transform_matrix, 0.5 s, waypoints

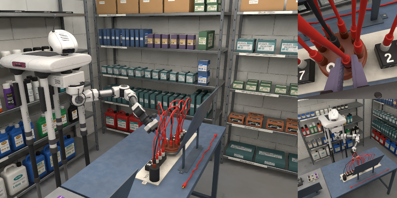R 887 56 109, 76 -1 -65, -1 -100 1, 15. Base. Camera 1479 -1237 835, -45 84 -31, 88 47 -1
matrix: 0.646 -0.012 0.763 0.887 -0.001 -1.000 -0.015 0.056 0.763 0.009 -0.646 0.109; gripper: 0.015
base: 0.000 0.000 0.000

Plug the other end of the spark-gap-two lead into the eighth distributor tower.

matrix: 0.713 -0.009 0.701 0.891 -0.004 -1.000 -0.009 0.057 0.701 0.003 -0.713 0.095; gripper: 0.000
